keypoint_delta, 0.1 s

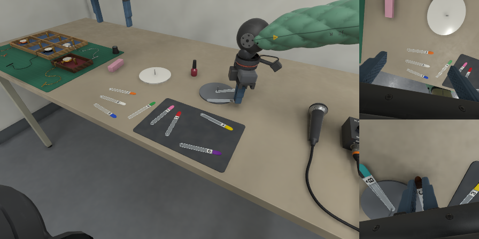R 201 392 537, 0 100 0, -3 0 -100, 12. L -219 186 693, 0 100 0, 91 0 -40, 110. Camera 1226, 0 68 74, 100 0 0

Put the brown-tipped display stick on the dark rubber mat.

R501497500500500495500500504 L500500500
